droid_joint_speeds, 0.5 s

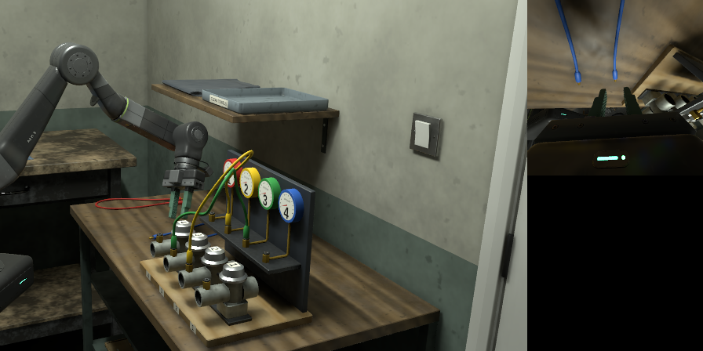R joints -41 47 72 -21 82 -15, 538 228 86, -2 -49 -87, 89 -40 20, 30. Torso joints 432. Base. Camera 954 -1321 648, -12 96 -27, 99 13 5

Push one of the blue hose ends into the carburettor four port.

[0.08, 0.50, -0.88, 0.28, 0.67, -0.21, 0.72, 0.000, 0.000, 0.000, 0.000]
